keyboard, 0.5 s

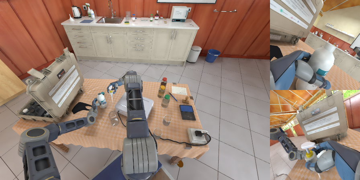R -190 646 602, -24 33 -91, -97 0 26, 30, tips 13 18 104, 20 61 105, 5 61 105, -9 36 47. L -289 749 602, 66 17 73, 74 0 -67, 80, tips 13 6 104, 18 -87 105, 4 -87 105, -11 -86 102. Camera 829, 0 72 69, 100 0 0

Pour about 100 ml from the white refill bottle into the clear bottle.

R> x15 L> d1 x11 thumb 0 -6 0 index 0 3 0 middle 0 6 0 ring 0 5 0
